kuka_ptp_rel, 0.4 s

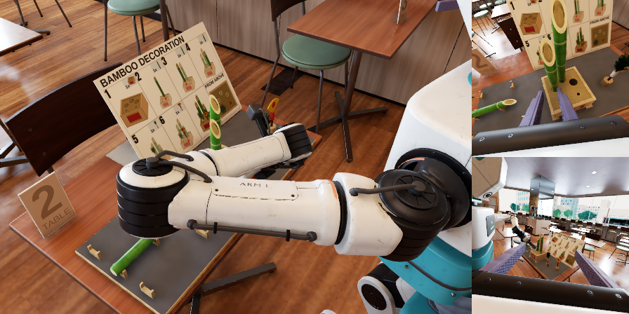R joints -22 54 64 104 -36 90 -50, 326 -385 1084, 45 89 -7, 89 -45 -2, 128. L joints 96 52 -114 139 -146 83 101, 465 217 824, 68 11 -72, 11 -99 -4, 35. Torso joints 255. Base. Camera -74 598 1464, 58 -46 -67, -61 -79 0

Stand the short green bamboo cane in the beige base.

R: PTP_REL {A1 0.00, A2 0.00, A3 -0.09, A4 -0.07, A5 -0.02, A6 0.01, A7 -0.08}
L: PTP_REL {A1 9.51, A2 6.74, A3 -1.46, A4 -3.34, A5 17.33, A6 -5.41, A7 -25.41}
L: GRIP(39.6)
